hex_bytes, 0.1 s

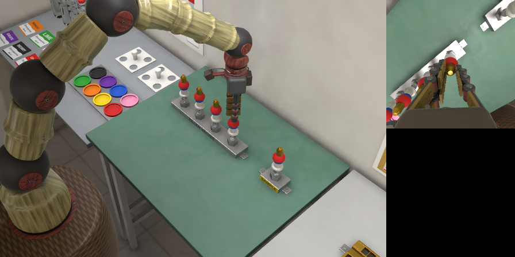R 103 1040 1048, 0 100 0, 6 0 -100, 19. Base. Camera 1203, -2 73 69, 100 3 0

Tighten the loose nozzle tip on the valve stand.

8008008007FE7FEAABFFF800800800
